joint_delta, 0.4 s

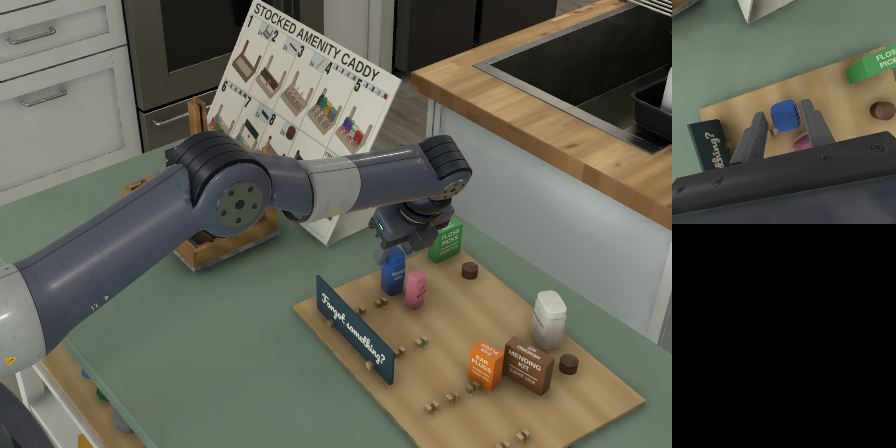R joints 4 80 21 26 78 89, 751 43 86, 7 42 -90, 99 -15 0, 41. Torso joints 575. Base. Camera -37 -793 963, 51 63 -59, 78 -63 0

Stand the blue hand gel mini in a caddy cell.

R500502496499502501494 B500500500
